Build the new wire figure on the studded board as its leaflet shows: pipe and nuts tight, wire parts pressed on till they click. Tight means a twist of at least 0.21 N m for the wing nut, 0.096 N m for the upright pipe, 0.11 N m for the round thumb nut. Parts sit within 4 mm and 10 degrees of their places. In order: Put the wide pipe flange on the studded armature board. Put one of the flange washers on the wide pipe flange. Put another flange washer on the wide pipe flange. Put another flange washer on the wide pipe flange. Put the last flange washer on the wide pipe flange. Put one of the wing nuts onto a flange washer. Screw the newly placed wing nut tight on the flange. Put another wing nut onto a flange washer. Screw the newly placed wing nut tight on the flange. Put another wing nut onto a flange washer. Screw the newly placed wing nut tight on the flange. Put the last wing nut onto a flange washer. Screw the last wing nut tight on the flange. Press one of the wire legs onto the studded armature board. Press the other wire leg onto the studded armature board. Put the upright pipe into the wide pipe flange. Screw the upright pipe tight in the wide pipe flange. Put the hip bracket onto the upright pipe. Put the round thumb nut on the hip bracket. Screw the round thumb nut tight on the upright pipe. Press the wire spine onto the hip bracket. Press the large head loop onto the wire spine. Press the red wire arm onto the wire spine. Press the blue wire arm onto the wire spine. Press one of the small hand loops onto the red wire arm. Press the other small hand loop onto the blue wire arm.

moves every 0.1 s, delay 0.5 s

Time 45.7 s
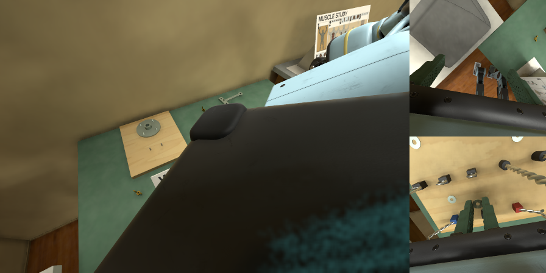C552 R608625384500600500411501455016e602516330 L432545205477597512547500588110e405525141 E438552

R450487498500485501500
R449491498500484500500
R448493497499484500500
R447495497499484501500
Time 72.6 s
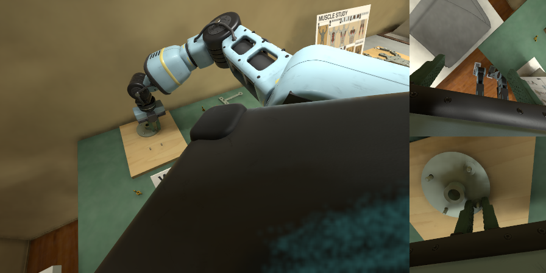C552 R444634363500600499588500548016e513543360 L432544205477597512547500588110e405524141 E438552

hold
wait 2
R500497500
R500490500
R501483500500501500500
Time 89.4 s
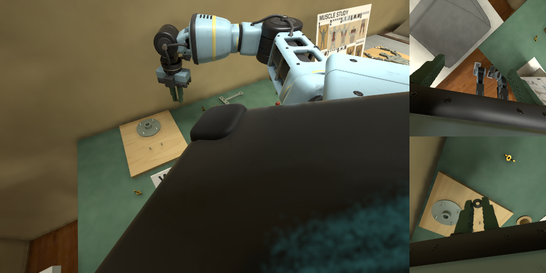C552 R469604376501600500596499473016e548544364 L432544205477597512547500588110e405524141 E438552

R455526496501477500500
R461530497501481500500
R470533497500487501500
R483527499500493501500
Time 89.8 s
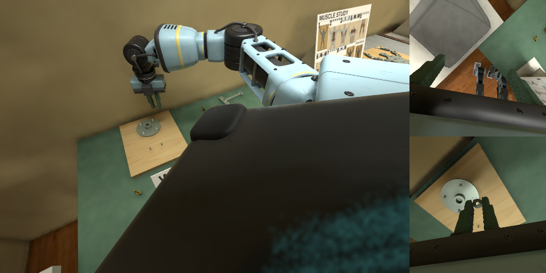C552 R446611374501600499599500511016e524548363 L432544205477597512547500588110e405524141 E438552

R494518501501496501500
R500509501
hold
hold
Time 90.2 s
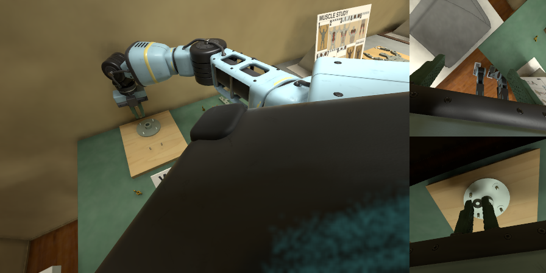C552 R427623372501600500591499541016e502554354 L432544205477597512547500588110e405524141 E438552

hold
hold
R501500499
R503500496
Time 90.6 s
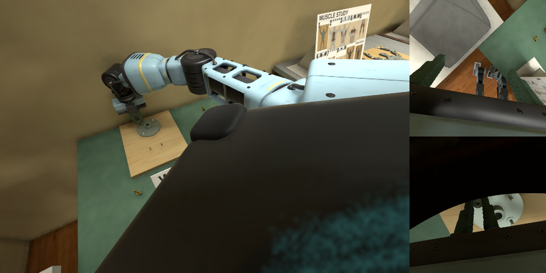C552 R424629372500600500589500546016e497558350 L432544205477597512547500588110e405524141 E438552

R503500496
R502501499
hold
R500502500
R500503500
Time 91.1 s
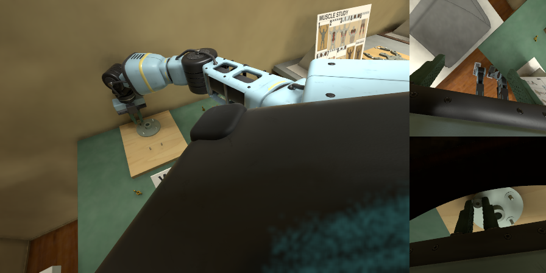C552 R425629371500600500589500546016e497558351 L432544205477597512547500588110e405524141 E438552

R500505500
R500507500
R500499500
hold
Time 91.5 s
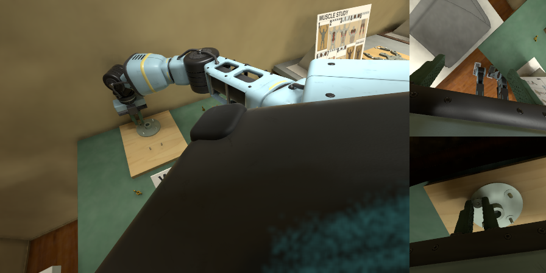C552 R426630371500600500589500546016e498558351 L432544205477597512547500588110e405524141 E438552

hold
hold
hold
hold
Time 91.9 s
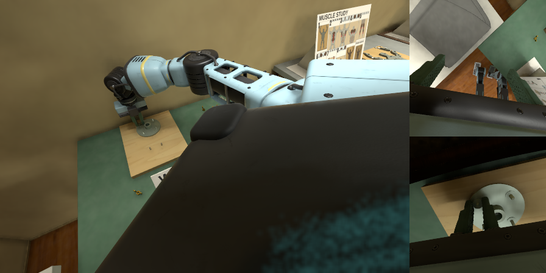C552 R426632370500600500589500546016e498559351 L432544205477597512547500588110e405524141 E438552

R500497501
R499494502
R498495504
R497498504
R498500503
hold
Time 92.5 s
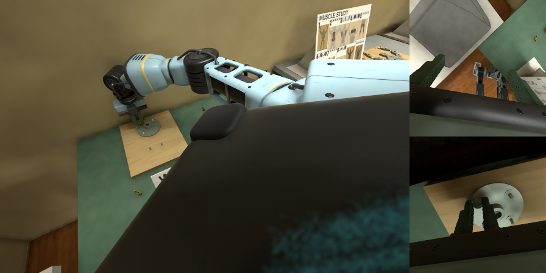C552 R426630371500600500589500546016e498558351 L432544205477597512547500588110e405524141 E438552

hold
hold
R500500499503500501500
R501500498507500503500
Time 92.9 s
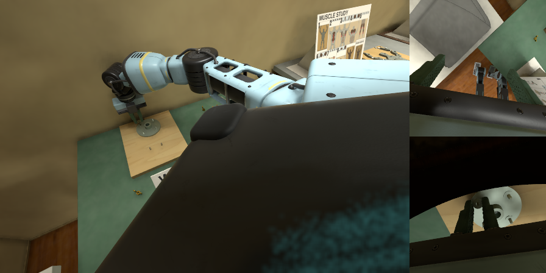C552 R425629372500600500589500546016e497558351 L432544205477597512547500588110e405524141 E438552

R501500499508500504500
R501501498507500504500
R501501497505500502500
R502502497
hold
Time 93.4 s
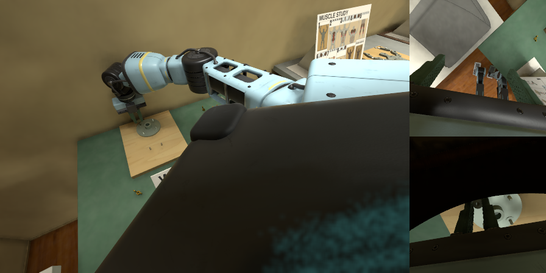C552 R425629372499600504589500546016e499557352 L432544205477597512547500588110e405524141 E438552

hold
hold
R500500499
hold
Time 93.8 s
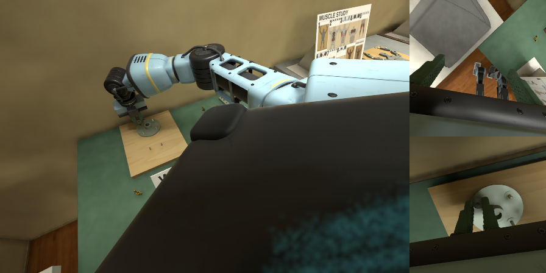C552 R425629371494599513589499546016e502557354 L432544205477597512547500588110e405524141 E438552

R500501499
R500502500
R500503500
R500503500
R500503500
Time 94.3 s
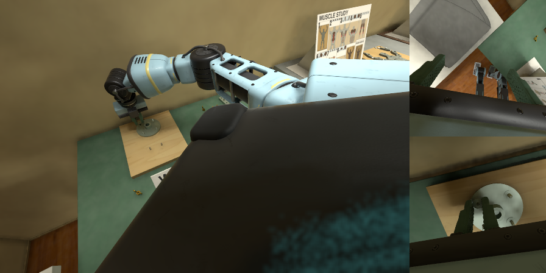C552 R426629370494599513589499546016e503557354 L432544205477597512547500588110e405524141 E438552

R500504500
R500505500
R500506500
R500505500
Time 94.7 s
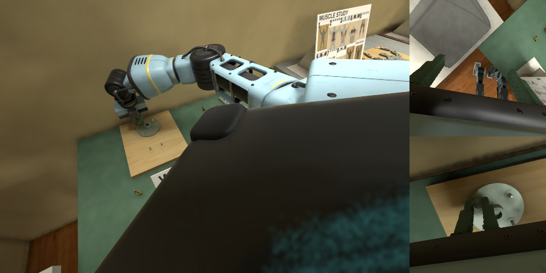C552 R426630370495599513589499546016e503557354 L432544205477597512547500588110e405524141 E438552

R500503500
R500503500
R500504500
R500500500
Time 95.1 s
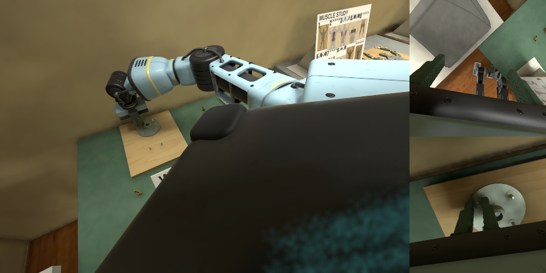C552 R426632370495599513589499546016e502558354 L432544205477597512547500588110e405524141 E438552

hold
hold
hold
hold
hold
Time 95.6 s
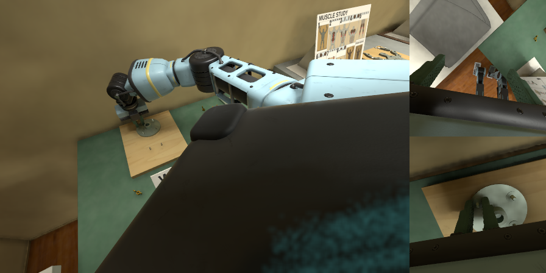C552 R425633370494599513589499546016e502559354 L432544205477597512547500588110e405524141 E438552

R500500500500500500506
hold
hold
hold
R500497500
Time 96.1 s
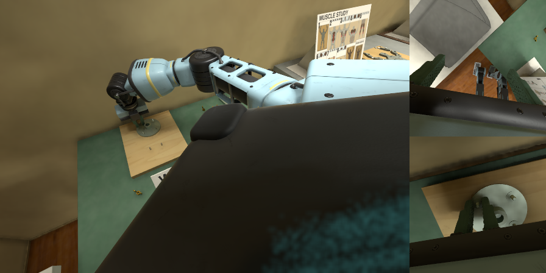C552 R425633370495599513589499546016e502559354 L432544205477597512547500588110e405524141 E438552

R500489500
R501481498499500500500
R503474495498500499500
R507468488498500499500
R513466477496500498500
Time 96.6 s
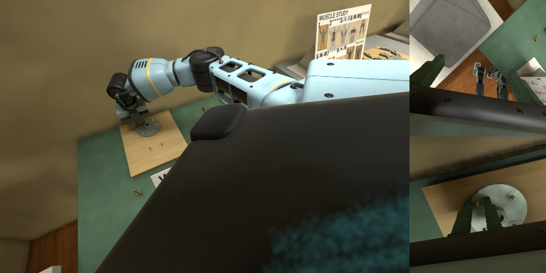C552 R426633370495599513589499546022e502559353 L432544205477597512547500588110e405524141 E438552

R519468468495500497500
R522476461495500498500
R523487458495500498500
R522498461495500497500
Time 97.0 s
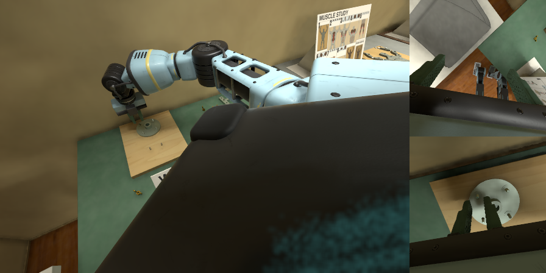C552 R426623369495599511589499546022e504555355 L432544205477597512547500588110e405524141 E438552

R518507469
R510512483498500499500
R504511493498500499500
hold
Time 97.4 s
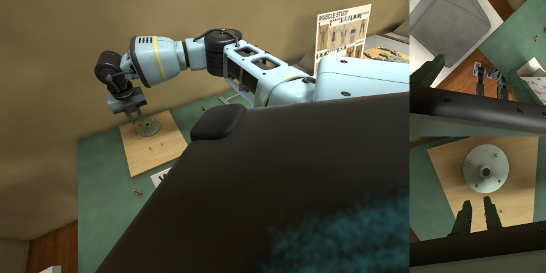C552 R435611354497600505589500546022e511549359 L432544205477597512547500588110e405524141 E438552

R500501499
hold
hold
B501499496
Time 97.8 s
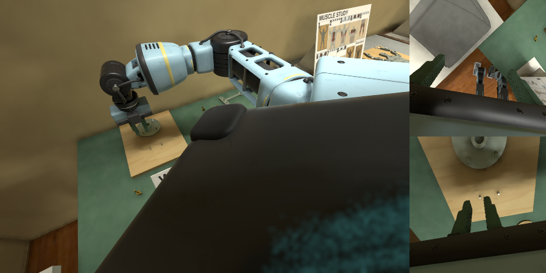C552 R441614343500600501589500546022e515551360 L432544205477597512547500588110e405524141 E438552

B503496484
B506492467
B509489452
B511486442
B511485439
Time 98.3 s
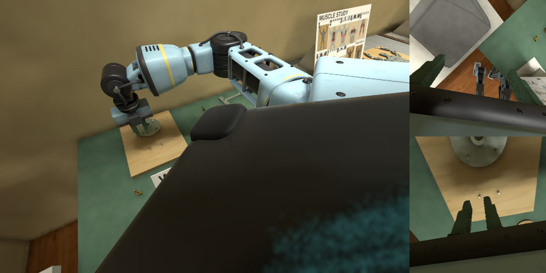C552 R441615342500600500589500546022e515551360 L432544205477597512547500588110e405524141 E438552

B511486442
B509488451
B506491465
B503496483
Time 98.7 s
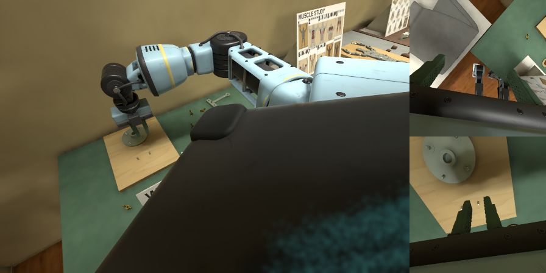C552 R441615342500600500589500546022e512551359 L432544205477597512547500588110e407524137 E438552

hold
hold
hold
hold
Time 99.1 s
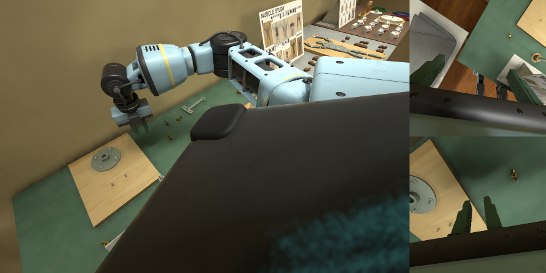C552 R441615342500600500589500546022e514551359 L432544205477597512547500588110e406524138 E438552

hold
E511500
E536500
E569500
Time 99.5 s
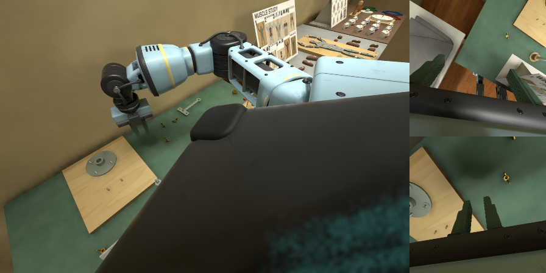C552 R441615342500600500589500546022e515551360 L432544205477597512547500588110e405524141 E438552

E600500
E622500
E631500
E624500
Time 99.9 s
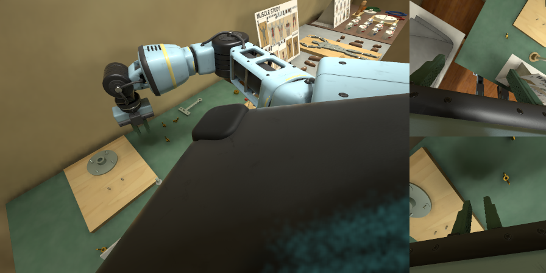C552 R444615344500600500590500544022e518551360 L432544206478597513549500587110e403524143 E439552

E602500
E568500
hold
hold
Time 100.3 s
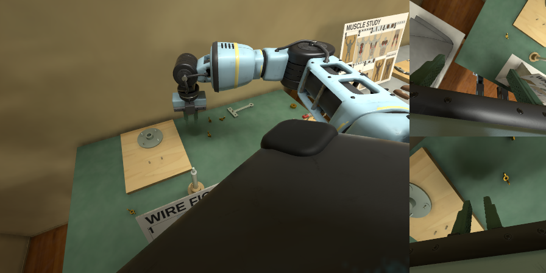C552 R496615356500600500600500502022e570551339 L427544236485597521581500558110e374524191 E464552

hold
hold
hold
hold
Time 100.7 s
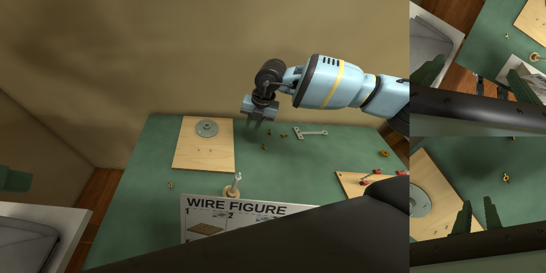C552 R547615346500600500592500461022e608551300 L435544265495597525598500520110e369524246 E488552

R500498500
R501490499500503500500
R503480497500507500500
R510469491500514500500
R517463483500521500500
R524464477500526500500
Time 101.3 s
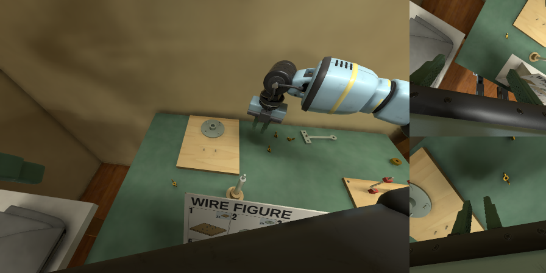C552 R550615345500600500591500458022e610551297 L436544267496597525599500517110e369524249 E490552

R529469472499529500500
R533474469499530500500
R535479467499530500500
R536483465499531500500
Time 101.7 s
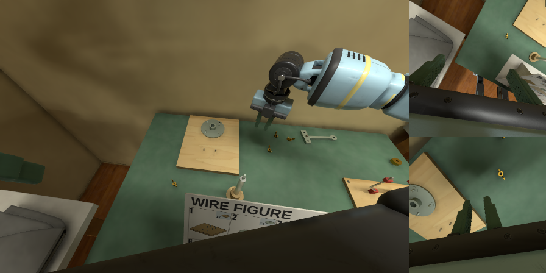C552 R552606343500600500585500448022e613548295 L436544267496597525599500517110e369524249 E490552

R537486464499530500500
R538489464499530500500
R538492464499530499503
R537494464500530499500
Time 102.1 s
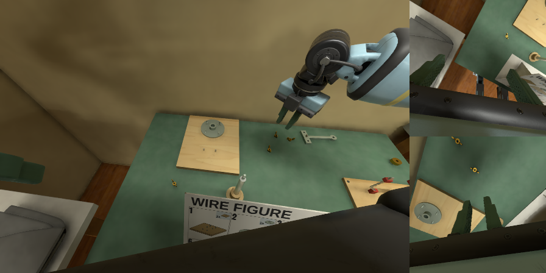C552 R564592331500600500556500417022e625543284 L436544267496597525599500517110e369524249 E490552

R538496463500531500500
R538498463499530500500
R538500464499530500500e509506443
R538502464499530500500e504509442
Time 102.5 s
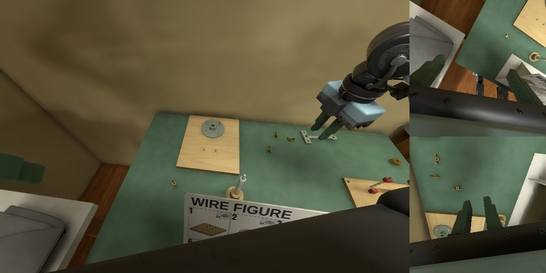C552 R580586315499600500513500401022e638542265 L436544267496597525599500517110e369524249 E490552

R538504464499530500500e499509442
R537507464500530500500
R537511464500530500500e489496439
R537514465499530499500
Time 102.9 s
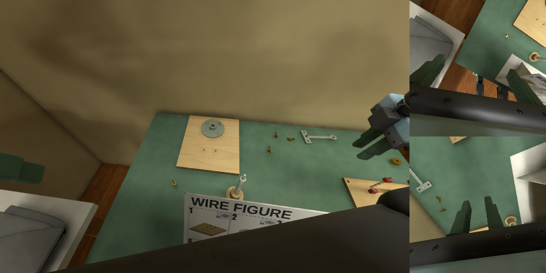C552 R597584299500600500467500406025e645543241 L436544267496597525599500517110e369524249 E490552

R536517466499530499500
R534523468500530500500
R531529471500529500500e482505463
R523536478500525499500e486509474
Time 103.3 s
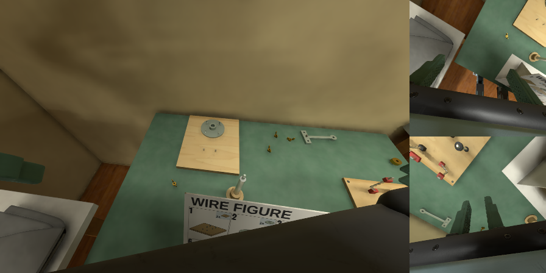C552 R613585283499600500428500431025e645546214 L436544267496597525599500517110e369524249 E490552

R516542485500519499500e491508485
R508537492500510500500e496505494
R503529498500504500500e500504500
R500519500e501503502
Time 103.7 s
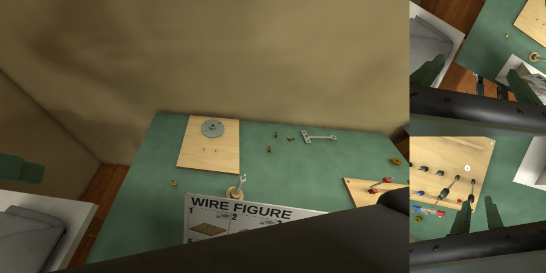C552 R629594267499600500404499471025e637544191 L436544267496597525599500517110e369524249 E490552

R499511500e500503500
hold
R500501501
hold
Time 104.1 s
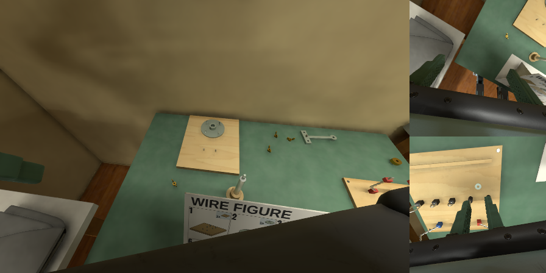C552 R636610260499600500400499500025e633547184 L436544267496597526599500517110e369524249 E490552

R500500500
R500500500
R500505501
R499512501
